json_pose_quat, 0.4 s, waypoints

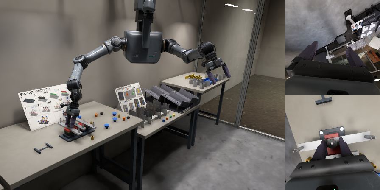R 469 -614 948, 19 -25 -95, -78 -62 1, 43. L 807 307 1357, 43 37 -83, -9 93 36, 94. Base. Camera 1965 -464 1658, -92 23 -31, 22 97 5
{"right": {"position": [0.469, -0.614, 0.948], "rotation": [0.073, 0.890, -0.428, 0.142], "gripper": 0.043}, "left": {"position": [0.807, 0.307, 1.357], "rotation": [0.225, -0.001, 0.956, 0.191], "gripper": 0.094}, "base": [0.000, 0.000, 0.000]}

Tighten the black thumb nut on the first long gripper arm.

{"right": {"position": [0.470, -0.615, 0.950], "rotation": [0.018, 0.900, -0.434, 0.039]}, "base": [0.000, 0.000, 0.001]}
